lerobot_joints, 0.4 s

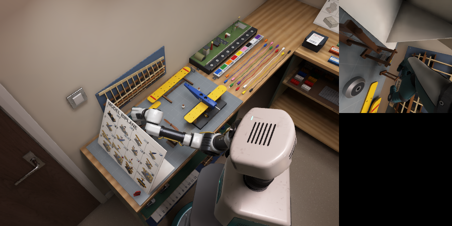R joints 13 17 83 -11 -48 -39, 544 -455 927, 22 -76 -61, 90 40 -17, 29, tips 16 16 107, 16 77 108, 6 44 74, -10 40 66, -21 39 60. Torso joints 449. Base. Camera 139 264 2071, 17 -54 -82, -97 -25 -4
{"j1.pos": 13.5, "j2.pos": 16.9, "j3.pos": 82.9, "j4.pos": -11.0, "j5.pos": -48.5, "j6.pos": -39.1, "grip.pos": 30, "thumb_x.pos": 15.8, "thumb_y.pos": 16.4, "thumb_z.pos": 107.0, "index_x.pos": 16.3, "index_y.pos": 77.1, "index_z.pos": 107.9, "middle_x.pos": 6.1, "middle_y.pos": 43.5, "middle_z.pos": 74.1, "ring_x.pos": -9.7, "ring_y.pos": 39.9, "ring_z.pos": 65.8, "little_x.pos": -21.2, "little_y.pos": 38.9, "little_z.pos": 59.8, "t1.pos": 449.5, "forward.pos": 0.0, "left.pos": 0.0, "turn_left.pos": 0.0}

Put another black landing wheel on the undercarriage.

{"j1.pos": 22.7, "j2.pos": 15.3, "j3.pos": 71.9, "j4.pos": 1.0, "j5.pos": -48.7, "j6.pos": -34.9, "grip.pos": 30, "thumb_x.pos": 15.9, "thumb_y.pos": 16.2, "thumb_z.pos": 106.9, "index_x.pos": 16.3, "index_y.pos": 77.2, "index_z.pos": 107.9, "middle_x.pos": 6.1, "middle_y.pos": 43.5, "middle_z.pos": 74.2, "ring_x.pos": -9.8, "ring_y.pos": 39.9, "ring_z.pos": 65.9, "little_x.pos": -20.9, "little_y.pos": 39.0, "little_z.pos": 59.9, "t1.pos": 449.5, "forward.pos": 0.1, "left.pos": 0.0, "turn_left.pos": 0.0}
